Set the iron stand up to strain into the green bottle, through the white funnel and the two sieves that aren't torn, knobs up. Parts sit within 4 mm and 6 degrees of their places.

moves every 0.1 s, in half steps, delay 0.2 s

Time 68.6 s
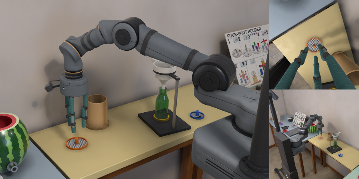C525 R450683563500600499422501562044e498586539

R500518502500500500479
R500536502
R500552500
R498558500
R500552500
R500538500
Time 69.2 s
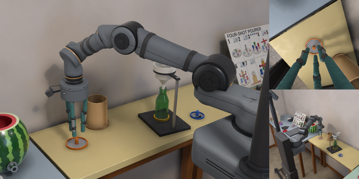C525 R450693563501600499422501562023e496593539

R498520500502498502500
hold
hold
R500498500500500500484
hold
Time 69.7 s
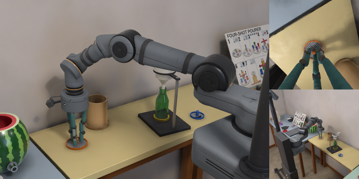C525 R450699563500600500421500561023e496596540

hold
R500500500
hold
hold
hold
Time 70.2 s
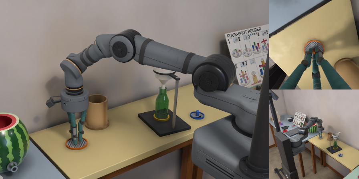C525 R450698563500600500421500561013e496596540

hold
R500498500
R500488500
R500474500
R500458500
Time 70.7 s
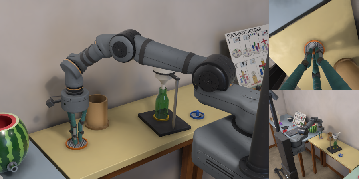C525 R450698563500600500421500561013e496595539

R502450500
R502456500
R502468500
R500484500
hold
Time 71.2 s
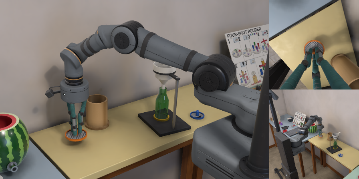C525 R450687563500600500421500561013e498588539

hold
R500500500
R502498500500502500500
R510488506500504500500
R522478515500508500500
R543462525500512500500
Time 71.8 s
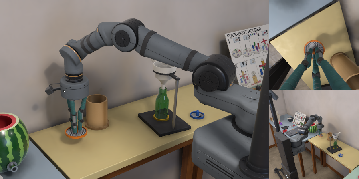C525 R450686563500600500422500562013e498586539

R557448532500518500500
R565438536498522500500
R569434540498522498500
R573432542498522498500
R573432542500522498500
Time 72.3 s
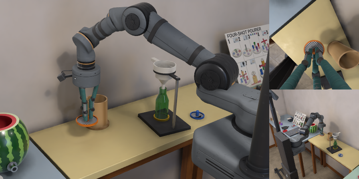C525 R464673571499600500432499573013e510570544

R573434542500524498500
R573434542500524498500
R571434542498524498500
R571434542498522498500
R573434544500522498500
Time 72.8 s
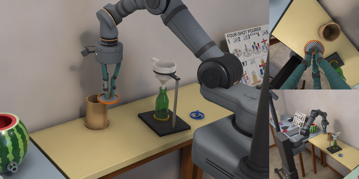C525 R483655583499600500449500586013e526557547

R575436544500524498500
R575440546500524498500e559482516
R578444548500524500500e557486520
R580448550498522500500
R582456547498522500500
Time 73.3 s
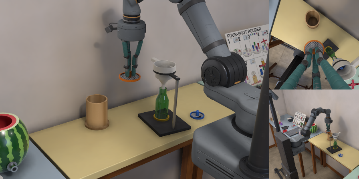C525 R503637595500600500469500595013e542550551

R584466549500522498500
R586476553500524498500
R584490551500522498500
R573504546500518500500
R545518529500510500500
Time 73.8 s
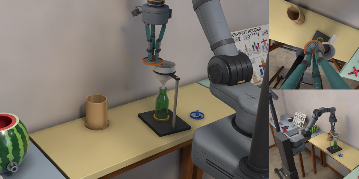C525 R525627609499600499490501600013e554550558

R518526511
R502522502
hold
hold
hold
